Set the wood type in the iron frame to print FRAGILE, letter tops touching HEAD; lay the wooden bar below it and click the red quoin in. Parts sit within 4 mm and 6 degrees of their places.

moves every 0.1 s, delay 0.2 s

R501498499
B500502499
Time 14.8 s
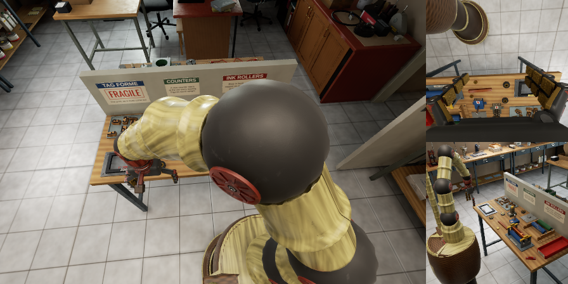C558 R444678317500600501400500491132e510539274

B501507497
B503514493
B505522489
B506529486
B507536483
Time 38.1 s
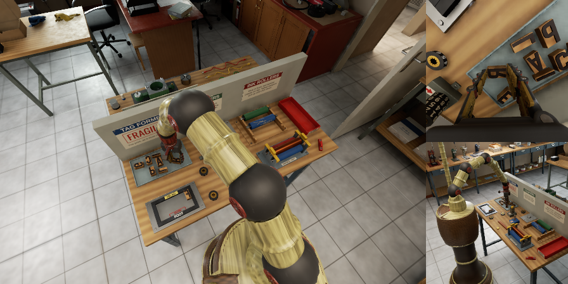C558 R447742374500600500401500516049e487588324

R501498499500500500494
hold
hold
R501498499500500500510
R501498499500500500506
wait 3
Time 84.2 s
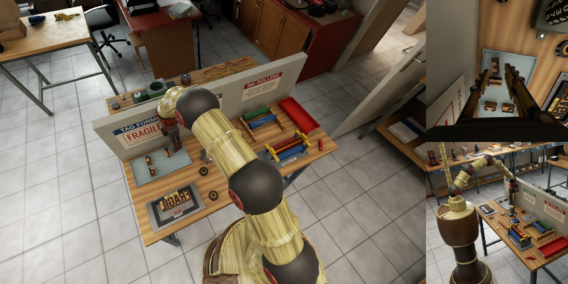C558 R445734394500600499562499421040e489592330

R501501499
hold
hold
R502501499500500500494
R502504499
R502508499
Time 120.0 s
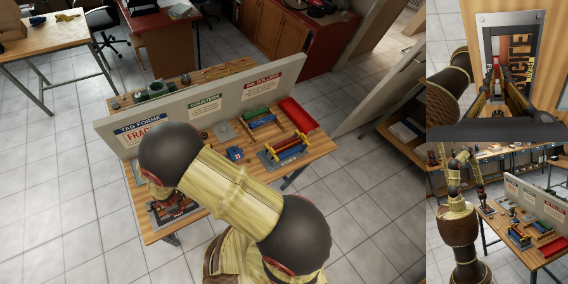C558 R453740307500600500456500590011e482572289

hold
R501508499
hold
R501507499
R501504499
R501501499
R501499499
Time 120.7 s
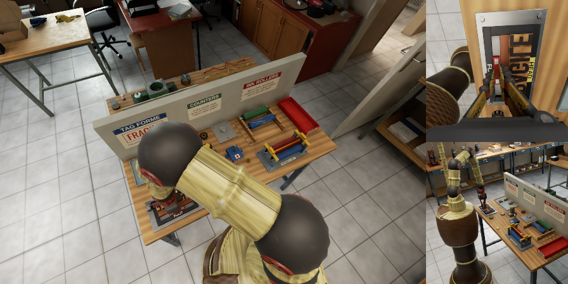C557 R453741307500600500456500590011e481573290

R501497499
hold
hold
R501497499500500500510
R501498499500500500509
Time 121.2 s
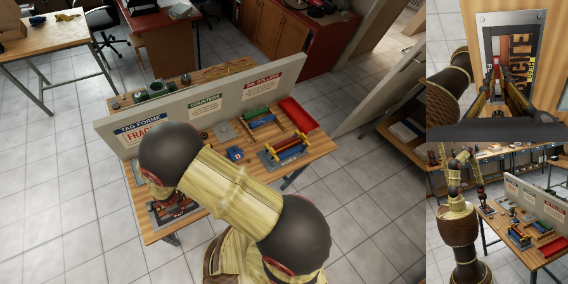C558 R454741306500600500456500590011e482572289

hold
hold
hold
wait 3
R501493499
R501487499500500500540
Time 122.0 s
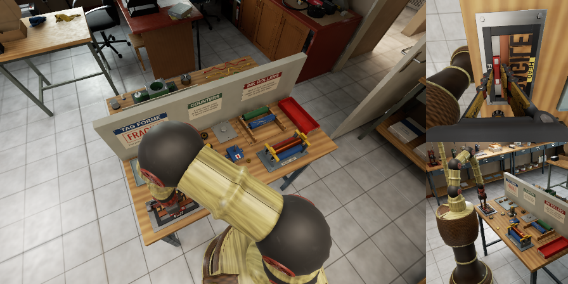C558 R454740306500600500456500590020e482572289

R501475499500500500540
R501465501500500500540
R501454507500500500540
R502450513500500500540
R501452520500500500540
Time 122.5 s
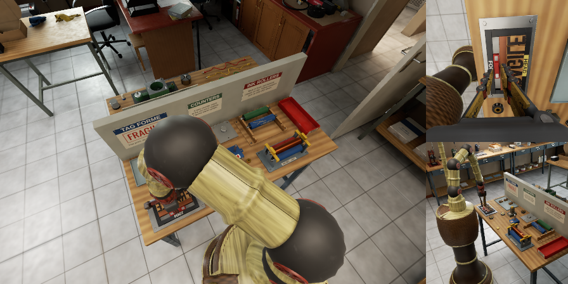C558 R454729307500600500456500590022e488565286

R501460523500500500540
R500471519500500500535
R501482513
R501491505
hold
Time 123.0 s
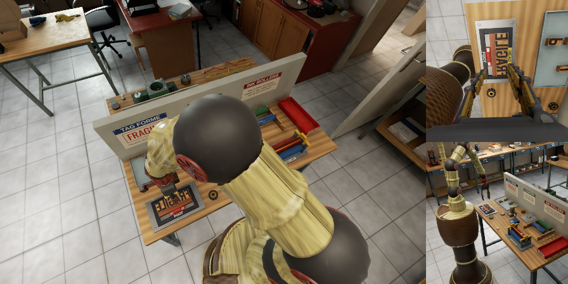C558 R454709317499600500456500590062e500552283

hold
hold
hold
hold
hold
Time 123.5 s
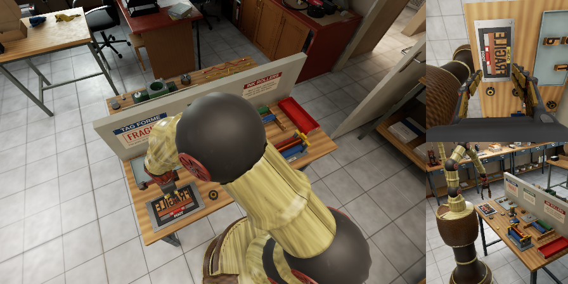C558 R454708318500600500456500590075e501552283

hold
hold
hold
hold
hold
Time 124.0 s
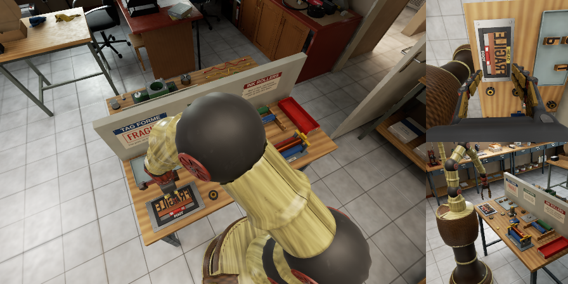C558 R454708318500600500456500590075e501552283

done
